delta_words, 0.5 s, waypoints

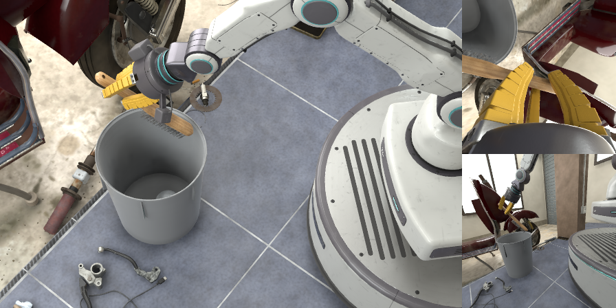R -206 1237 879, -72 69 12, -64 -57 -51, 31. Camera 1687, 1 86 51, 100 -1 0

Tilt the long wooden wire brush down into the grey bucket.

R left 17 down 3 near 1 tipaway 3 ccw 3 tipleft 1 close 15
